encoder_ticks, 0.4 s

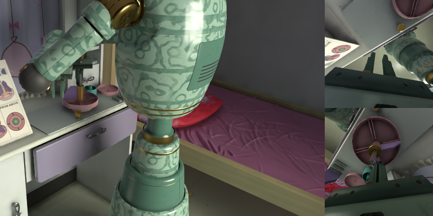R joints 52 6 -66 65 79 -105 120, 480 -38 111, 0 0 -100, 58 82 0, 3. L joints 33 38 -52 114 90 -124 53, 361 187 158, -1 0 -100, -72 -69 1, 22. Torso joints 425. Base. Camera -647 1036 752, 48 -77 -43, -82 -57 11
2640,2115,1300,2786,2942,852,3409,3,2422,2481,1454,3348,3074,639,2655,22,425,0,0,2048

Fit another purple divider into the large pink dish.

2638,2112,1300,2778,2936,861,3402,0,2422,2481,1454,3348,3074,639,2655,22,425,0,0,2048
